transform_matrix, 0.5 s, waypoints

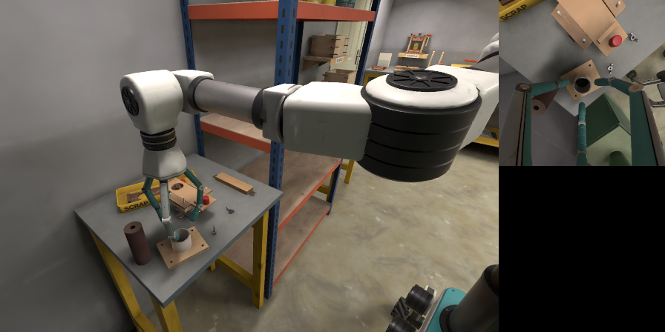R 590 -598 80, 0 0 -100, -45 89 0, 59, tips 0 -36 199, 31 18 199, -31 18 200. Base. Camera 724 -187 476, -56 -65 -51, -76 65 0
matrix: -0.892 -0.451 -0.002 0.590 -0.451 0.892 0.000 -0.598 0.001 0.001 -1.000 0.080; gripper: 0.059; thumb: 0.000 -0.036 0.199; index: 0.031 0.018 0.199; middle: -0.031 0.018 0.200
base: 0.000 0.000 0.000

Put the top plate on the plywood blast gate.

matrix: -0.899 -0.438 0.005 0.590 -0.438 0.899 0.000 -0.597 -0.004 -0.002 -1.000 0.035; middle: -0.031 0.018 0.199
